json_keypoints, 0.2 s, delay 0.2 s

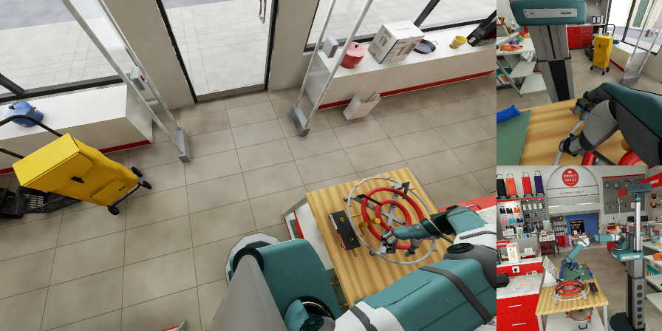R 521 72 163, -23 -59 -77, -84 52 -14, 46, tips 15 3 124, 24 64 122, 3 63 121. Base. Head 77 66. Camera -47 232 921, 9 40 -91, 98 -22 0
{"arm": {"points": [549.2, 142.9, 255.3, 549.0, 54.7, 167.6, 493.6, 88.5, 158.2], "thumb": [14.6, 2.9, 123.9], "index": [23.7, 63.5, 122.1], "middle": [2.5, 63.4, 121.0]}, "base": [0.0, 0.0, 0.000], "head": [1.349, 1.149]}

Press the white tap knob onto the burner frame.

{"arm": {"points": [541.2, 220.9, 288.3, 566.3, 126.9, 209.4, 514.2, 165.7, 179.1], "thumb": [15.0, 13.2, 124.6], "index": [21.4, 79.1, 125.1], "middle": [3.6, 79.8, 125.1]}, "base": [-0.1, 0.0, 0.001]}
